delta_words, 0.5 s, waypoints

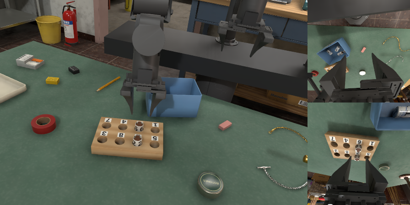R 5 353 472, -1 94 -34, 100 0 -1, 42. L 252 233 622, -2 100 -6, 96 0 -30, 75. Camera 1176, 6 57 82, 100 -10 0

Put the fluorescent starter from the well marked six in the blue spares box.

R left 1 down 43 tipaway 0 open 1
